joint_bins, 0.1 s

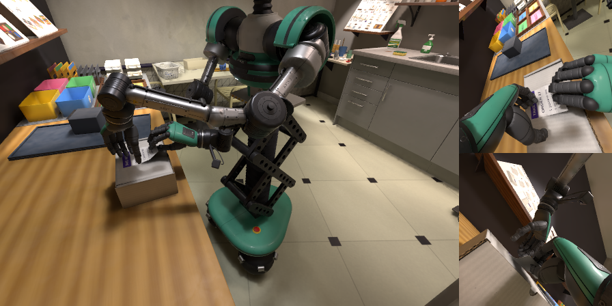R joints 44 -7 -83 73 -59 -106 77, 501 63 926, 71 -53 -47, 53 -5 85, 0, tips 15 46 123, 21 56 124, 5 58 123, -13 55 121, -27 57 109. L joints 64 21 -45 70 72 -88 -50, 567 81 937, -1 14 -99, -11 98 14, 57, tips 15 -11 124, 21 -83 125, 4 -83 125, -12 -83 122, -28 -86 109. Torso joints 278. Base. Camera 630 656 1291, -47 -68 -57, -82 57 0

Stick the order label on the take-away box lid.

128 128 128 128 128 128 128 0 128 128 128 128 128 128 128 128 128 128 128 128 128 128 128 127 128 128 127 127 130 127 152 128 128 128 128 128 128 128 128 128 128 128 128 128 128 128 128 128 128 128
